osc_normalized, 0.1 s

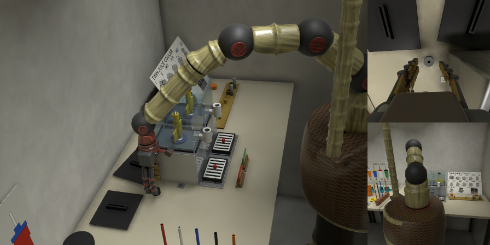R 430 611 55, 0 0 -100, 63 -77 0, 61. Base. Camera -666 1104 1164, 70 -42 -58, -57 -82 -10

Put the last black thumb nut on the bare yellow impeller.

[0.003, 0.001, -0.023, 0.000, 0.000, 0.000, 0.07, 0.000, 0.000, 0.000]
